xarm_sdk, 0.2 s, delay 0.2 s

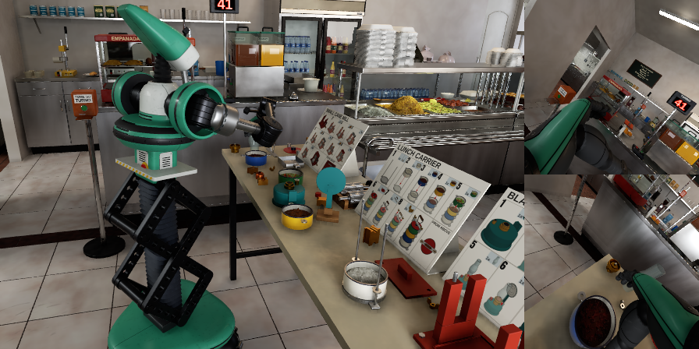R 555 50 124, 1 0 -100, 27 96 0, 96, tips 15 -27 114, 21 121 115, 4 122 116, -13 122 112, -28 117 92. L 404 380 532, 90 40 -17, 36 -91 -21, 96, tips 15 12 123, 21 -106 124, 4 -106 125, -13 -107 122, -28 -104 102. Base. Camera -778 -1278 646, 68 64 -35, 69 -72 2
right.set_servo_cartesian([555.2, 49.6, 123.8, -180.0, 0.5, 164.1])
right.set_gripper_position(850)
right.move_thumb(15.1, -26.9, 114.4)
right.move_index(21.1, 120.7, 115.2)
right.move_middle(3.7, 121.6, 116.2)
right.move_ring(-12.6, 121.5, 112.1)
right.move_little(-28.4, 117.5, 92.0)
left.set_servo_cartesian([403.7, 379.7, 531.6, -128.1, -74.3, -29.1])
left.set_gripper_position(850)
left.move_thumb(15.0, 12.0, 123.1)
left.move_index(21.1, -105.7, 124.2)
left.move_middle(4.0, -106.2, 125.3)
left.move_ring(-12.6, -106.9, 121.5)
left.move_little(-28.1, -104.4, 102.2)
base.move(0.0, 0.0, 0.0)

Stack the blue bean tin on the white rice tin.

right.set_servo_cartesian([554.9, 50.5, 109.5, -180.0, 0.4, 164.1])
right.move_thumb(15.0, -26.2, 114.7)
right.move_index(21.1, 120.9, 115.1)
right.move_middle(3.7, 121.7, 116.1)
right.move_ring(-12.5, 121.5, 112.1)
right.move_little(-28.7, 118.0, 92.1)
left.set_servo_cartesian([403.7, 379.6, 531.3, -128.1, -74.3, -29.1])
base.move(-0.1, 0.1, 0.0)
